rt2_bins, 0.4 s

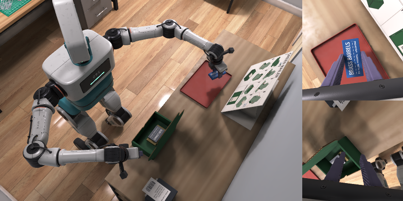R 530 -158 139, 7 42 -90, -73 -60 -34, 40. L 582 538 91, 13 29 -95, 92 -39 1, 44. Base. Camera 795 -418 1348, -28 39 -88, 79 62 2

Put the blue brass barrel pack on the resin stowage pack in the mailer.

0 128 128 128 128 128 128 175 115 40 146 128 128 80 172 128 128 128
